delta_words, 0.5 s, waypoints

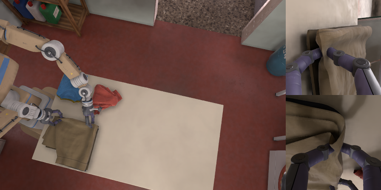R -512 1205 184, 31 95 -3, 24 -4 97, 3, tips 0 -4 144, 0 16 144. L -315 1197 138, 2 60 -80, -15 -79 -60, 1, tips 0 -4 143, 0 -22 145. Base. Camera 1263, 0 96 27, 100 0 0

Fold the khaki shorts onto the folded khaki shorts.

R right 3 up 1 away 5 tipaway 2 close 3t500521486i500466481 L right 3 away 5 tipaway 0 close 1t500482486i500535483 B500500500
